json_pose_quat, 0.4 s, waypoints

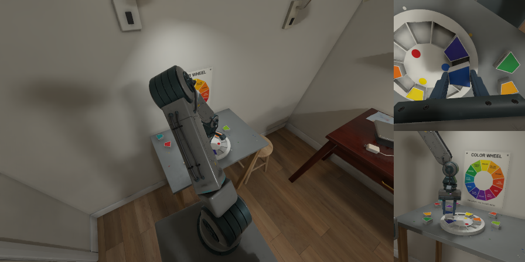R 451 -150 65, 1 0 -100, -60 80 0, 40. Base. Camera -3 117 750, 63 -28 -72, -40 -92 0
{"arm": {"position": [0.451, -0.150, 0.065], "rotation": [0.003, -0.318, 0.948, 0.000], "gripper": 0.040}, "base": [0.000, 0.000, 0.000]}

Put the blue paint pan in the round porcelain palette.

{"arm": {"position": [0.447, -0.150, 0.062], "rotation": [0.001, -0.299, 0.954, -0.001], "gripper": 0.033}}
